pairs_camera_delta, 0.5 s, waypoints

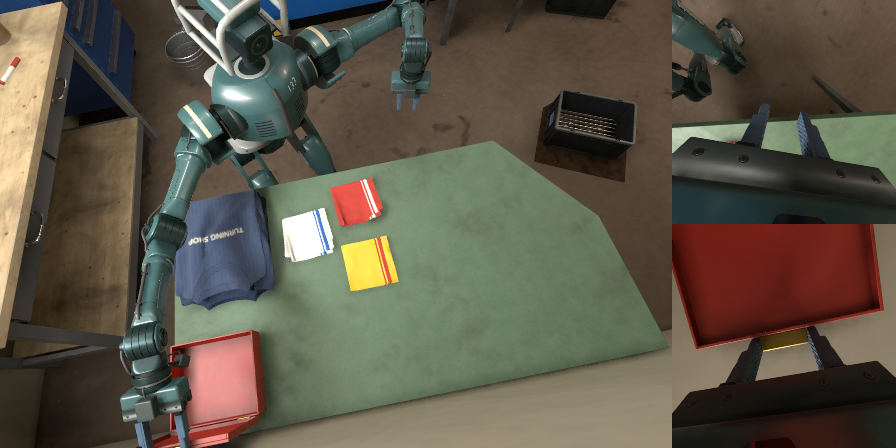R -324 428 658, 19 98 1, 98 -19 0, 60. L 228 -383 1106, 9 38 92, 99 7 -12, 38. Base. Camera 1843, -8 -38 -92

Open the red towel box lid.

R: position x=+3 y=+12 z=-4 rotation rx=-0.9 ry=+0.2 rz=+0.5 grip=-3 | L: position x=+0 y=+0 z=+0 | base forward=+0 left=+0 turn_left=+0.0
